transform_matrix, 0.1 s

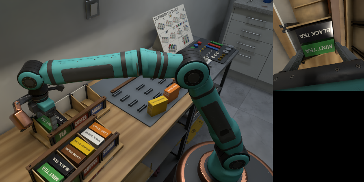R 690 601 104, 0 -1 -100, -100 -6 0, 94. Camera 20 881 780, 48 -62 -62, -77 -64 5
matrix: 0.059 -0.998 -0.001 0.690 -0.998 -0.059 -0.009 0.601 0.009 0.002 -1.000 0.104; gripper: 0.094

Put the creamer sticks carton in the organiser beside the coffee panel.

matrix: 0.124 -0.992 0.002 0.674 -0.992 -0.124 -0.008 0.571 0.008 -0.001 -1.000 0.142
